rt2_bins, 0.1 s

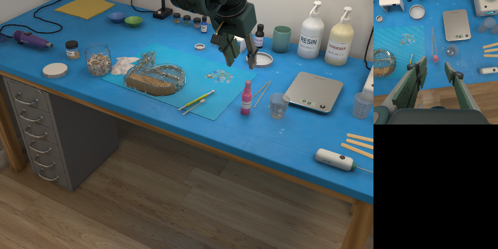R 893 658 238, 34 26 -90, 60 -80 0, 56. Camera 439 -360 854, 21 76 -62, 96 -27 0

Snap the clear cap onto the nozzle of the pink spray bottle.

1 128 128 128 128 128 128 168
